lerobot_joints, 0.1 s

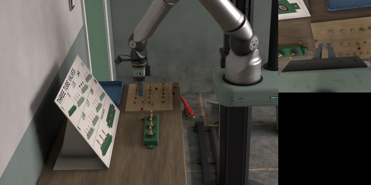R joints 52 35 -41 122 38 38 -30, 65 -421 73, 0 1 -100, -100 1 0, 18. Torso joints 521. Base. Camera 1824 -294 893, -90 -7 -42, -5 100 -6
{"j1.pos": 52.2, "j2.pos": 35.0, "j3.pos": -41.4, "j4.pos": 122.0, "j5.pos": 38.4, "j6.pos": 37.6, "j7.pos": -30.1, "grip.pos": 16, "t1.pos": 521.2, "forward.pos": 0.0, "left.pos": 0.0, "turn_left.pos": 0.0}

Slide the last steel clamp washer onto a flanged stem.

{"j1.pos": 44.2, "j2.pos": 30.1, "j3.pos": -40.7, "j4.pos": 128.5, "j5.pos": 41.0, "j6.pos": 28.2, "j7.pos": -26.1, "grip.pos": 0, "t1.pos": 521.1, "forward.pos": 0.1, "left.pos": 0.0, "turn_left.pos": 0.0}
